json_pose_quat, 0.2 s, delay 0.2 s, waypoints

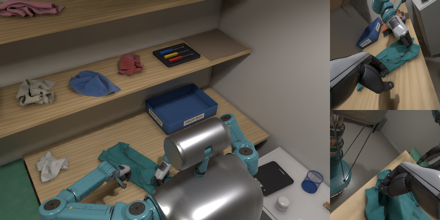R 363 -50 15, 0 0 -100, -23 97 0, 0, tips 14 42 125, 22 49 125, 6 50 126. L 418 130 93, 0 0 -100, -54 84 0, 25, tips 15 -27 124, 21 -67 125, 4 -67 126. Base. Camera -402 471 1311, 63 -43 -65, -53 -85 4
{"right": {"position": [0.363, -0.050, 0.015], "rotation": [0.002, -0.113, 0.994, 0.000], "gripper": 0.000, "thumb": [0.014, 0.042, 0.125], "index": [0.022, 0.049, 0.125], "middle": [0.006, 0.050, 0.126]}, "left": {"position": [0.418, 0.130, 0.093], "rotation": [0.003, 0.283, -0.959, 0.001], "gripper": 0.025, "thumb": [0.015, -0.027, 0.124], "index": [0.021, -0.067, 0.125], "middle": [0.004, -0.067, 0.126]}, "base": [0.000, 0.000, 0.000]}

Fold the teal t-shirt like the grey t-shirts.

{"right": {"rotation": [0.000, -0.110, 0.994, -0.001], "thumb": [0.019, 0.077, 0.105], "index": [0.018, 0.026, 0.113], "middle": [0.005, 0.037, 0.118]}, "left": {"position": [0.418, 0.131, 0.093], "gripper": 0.024}}
